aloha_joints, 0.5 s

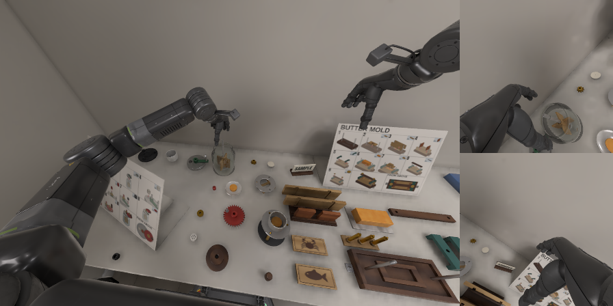R joints 108 60 -84 98 78 -81 39, 518 -310 403, 0 0 -100, 100 -1 0, 96, tips 15 -12 123, 21 106 124, 4 106 125, -13 107 122, -28 104 102. L joints 73 31 -67 90 51 -76 41, 577 107 231, 0 0 -100, -97 23 1, 92, tips 15 6 124, 23 -101 126, 6 -102 125, -10 -40 66, -21 -39 59. Torso joints 377. Base. Head 7 46. Camera 74 9 650, 69 9 -72, 12 -99 0
[1.273, 0.540, -1.165, 1.577, 0.888, -1.323, 0.721, 0.96, 0.015, 0.006, 0.124, 0.023, -0.101, 0.126, 0.006, -0.102, 0.125, -0.010, -0.040, 0.066, -0.021, -0.039, 0.059, 1.880, 1.039, -1.468, 1.716, 1.369, -1.411, 0.688, 1.00, 0.015, -0.012, 0.123, 0.021, 0.106, 0.124, 0.004, 0.106, 0.125, -0.013, 0.107, 0.122, -0.028, 0.104, 0.102, 0.377, 0.000, 0.000, 0.000, 0.124, 0.799]

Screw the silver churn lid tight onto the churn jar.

[1.361, 0.665, -1.097, 1.945, 0.968, -1.612, 0.976, 0.49, 0.015, -0.016, 0.124, 0.023, -0.077, 0.125, 0.006, -0.077, 0.125, -0.010, -0.040, 0.066, -0.021, -0.039, 0.059, 1.879, 1.039, -1.468, 1.715, 1.369, -1.410, 0.688, 1.00, 0.015, -0.012, 0.123, 0.021, 0.106, 0.124, 0.004, 0.106, 0.125, -0.013, 0.107, 0.122, -0.028, 0.104, 0.102, 0.377, 0.000, 0.000, 0.000, 0.124, 0.796]
